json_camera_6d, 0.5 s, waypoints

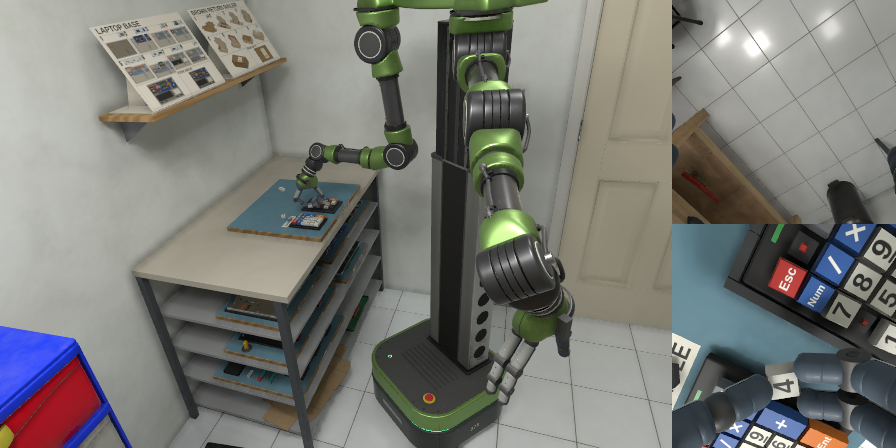R -108 -74 1865, 9 87 49, 97 -20 16, 12, tips 0 -15 129, 12 14 130, -12 14 131. L 308 228 699, 10 86 50, 87 -32 38, 126, tips 0 75 145, 12 -74 147, -12 -74 147. Base. Camera 906, -10 -86 -49
{"right": {"position": [-0.108, -0.074, 1.865], "rotation": [-0.234, -0.456, 0.859, 0.967, -0.196, 0.160], "gripper": 0.012, "thumb": [0.000, -0.015, 0.129], "index": [0.012, 0.014, 0.130], "middle": [-0.012, 0.014, 0.131]}, "left": {"position": [0.308, 0.228, 0.699], "rotation": [-0.486, -0.396, 0.779, 0.868, -0.318, 0.380], "gripper": 0.126, "thumb": [0.000, 0.075, 0.145], "index": [0.012, -0.074, 0.147], "middle": [-0.012, -0.074, 0.147]}, "base": [0.000, 0.000, 0.000]}

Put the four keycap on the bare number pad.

{"right": {"position": [-0.061, -0.089, 1.895], "rotation": [0.347, -0.497, 0.795, 0.933, 0.096, -0.347], "gripper": 0.000, "thumb": [0.000, -0.014, 0.128], "index": [0.012, 0.011, 0.129], "middle": [-0.012, 0.012, 0.130]}, "left": {"position": [0.308, 0.228, 0.699], "rotation": [-0.486, -0.396, 0.779, 0.869, -0.318, 0.380], "gripper": 0.126, "thumb": [0.000, 0.075, 0.145], "index": [0.012, -0.074, 0.147], "middle": [-0.012, -0.074, 0.147]}, "base": [0.000, 0.000, -0.001]}
